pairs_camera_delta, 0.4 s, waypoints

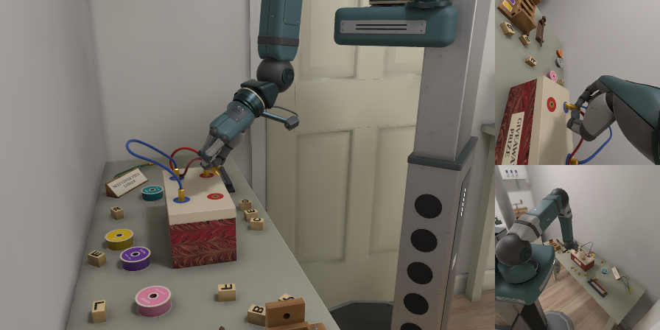R -76 8 852, -48 83 29, -40 9 -91, 0, tips 18 35 106, 19 57 108, 7 45 63. Base. Camera 1241, -2 -95 -32

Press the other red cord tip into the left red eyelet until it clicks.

position x=+4 y=-11 z=-21 rotation rx=+19.5 ry=-31.9 rz=+20.0 grip=-1 thumb thumb_x=+0 thumb_y=+10 thumb_z=-5 index index_x=+2 index_y=-9 index_z=-5 middle middle_x=+0 middle_y=+0 middle_z=+0 | base forward=+0 left=+0 turn_left=+0.0
